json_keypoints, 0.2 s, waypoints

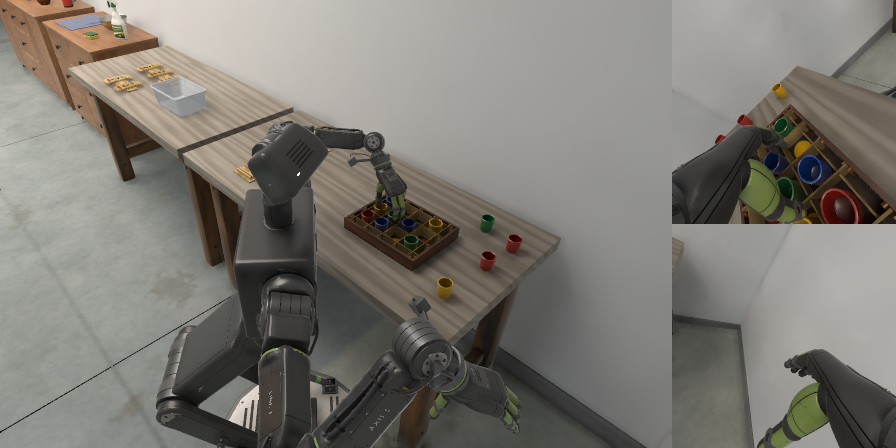R 348 -430 292, 0 0 -100, 100 0 0, 96, tips 15 -12 123, 21 106 124, 4 106 125, -13 107 122, -28 104 102. L 335 394 104, 0 1 -100, -53 85 1, 78, tips 14 -1 125, 24 -93 125, 6 -93 125, -10 -41 66, -21 -39 60. Base. Camera 111 -837 1012, 3 79 -62, 100 -5 0
{"right": {"points": [348.1, -430.5, 412.2, 290.1, -430.4, 292.2, 406.1, -430.4, 292.2], "thumb": [15.0, -12.0, 123.1], "index": [21.1, 105.6, 124.2], "middle": [3.9, 106.3, 125.3], "ring": [-12.5, 106.7, 121.6], "little": [-28.1, 104.4, 102.2]}, "left": {"points": [335.3, 392.9, 223.9, 309.9, 435.3, 104.2, 361.1, 352.4, 103.6], "thumb": [14.4, -0.8, 124.6], "index": [23.5, -93.4, 124.9], "middle": [6.1, -93.2, 124.9], "ring": [-9.6, -40.8, 66.3], "little": [-21.3, -39.3, 59.8]}, "base": [0.0, 0.0, 0.000]}

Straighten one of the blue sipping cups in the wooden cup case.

{"right": {"points": [348.2, -430.6, 412.2, 290.1, -430.5, 292.3, 406.1, -430.4, 292.2]}, "left": {"points": [330.8, 389.6, 223.8, 312.0, 434.5, 103.8, 349.5, 344.7, 103.8], "thumb": [14.5, -0.9, 124.6], "index": [23.5, -93.2, 125.0], "middle": [6.3, -93.4, 125.1], "ring": [-9.6, -40.8, 65.8], "little": [-21.2, -39.3, 59.9]}, "base": [-0.1, 0.1, 0.000]}
